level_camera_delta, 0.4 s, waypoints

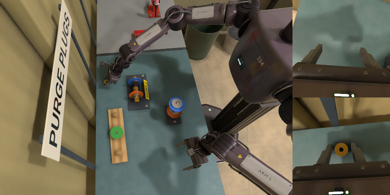R -232 1000 615, -54 84 -5, -10 0 99, 48. L 178 905 150, -48 87 -13, -26 0 97, 95. Base. Camera 1819, 1 89 45, 100 -1 0

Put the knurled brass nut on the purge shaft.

R500500500500500500460 L500500500 B500500500
